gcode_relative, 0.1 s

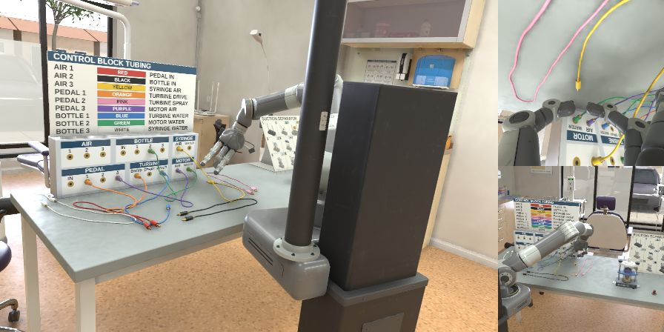R 763 6 917, 17 40 -90, -80 59 11, 17, tips 0 -21 158, 30 124 157, 0 19 160, -30 125 157. Base. Camera -573 540 1283, 87 -44 -24, -43 -90 10

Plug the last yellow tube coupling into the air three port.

G91 G1 X0.5 Y0.2 Z-6.7 A0.0 B0.0 C0.0 S16.3
